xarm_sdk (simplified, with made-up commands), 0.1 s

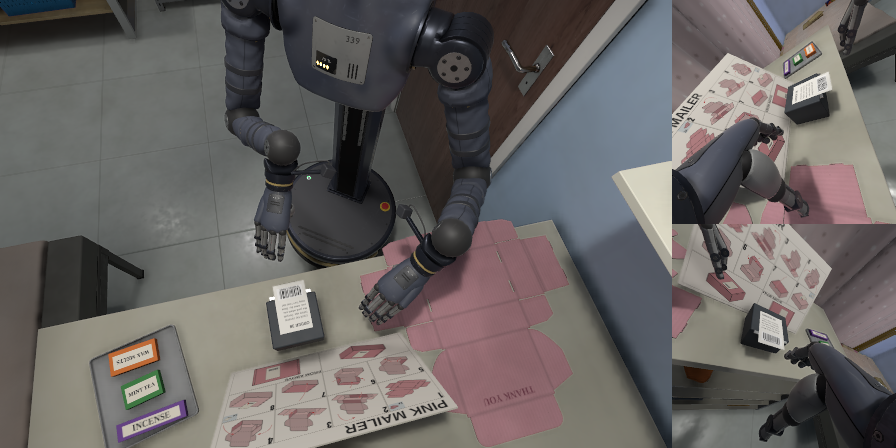R 442 -1 942, 9 2 -100, 98 20 9, 96, tips 15 -12 123, 21 106 124, 4 106 125, -13 107 122, -28 104 102. L 480 268 943, 8 -4 -100, -88 47 -9, 96, tips 15 12 123, 21 -106 124, 4 -106 125, -13 -107 122, -28 -104 102. Base. Camera 688 205 1739, -37 -12 -92, -38 92 4
right.set_servo_cartesian([441.8, -0.6, 942.2, 174.9, 0.0, 101.6])
right.set_gripper_position(850)
right.move_thumb(15.0, -12.1, 123.1)
right.move_index(21.1, 105.7, 124.2)
right.move_middle(4.0, 106.4, 125.3)
right.move_ring(-12.5, 106.7, 121.6)
right.move_little(-28.2, 104.4, 102.2)
left.set_servo_cartesian([480.0, 267.6, 942.6, -175.0, 0.2, -118.3])
left.set_gripper_position(850)
left.move_thumb(15.0, 12.0, 123.1)
left.move_index(21.1, -105.7, 124.2)
left.move_middle(4.0, -106.2, 125.3)
left.move_ring(-12.5, -106.9, 121.6)
left.move_little(-28.1, -104.4, 102.2)
base.move(0.0, 0.0, 0.0)

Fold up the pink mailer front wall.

right.set_servo_cartesian([441.4, -1.1, 942.4, 174.8, 0.0, 101.6])
right.move_thumb(14.9, -12.0, 123.1)
right.move_index(21.1, 105.6, 124.2)
right.move_ring(-12.6, 106.7, 121.6)
right.move_little(-28.2, 104.3, 102.2)
left.set_servo_cartesian([479.7, 267.4, 942.8, -175.1, 0.2, -118.3])
base.move(4.1, 0.1, 4.3)
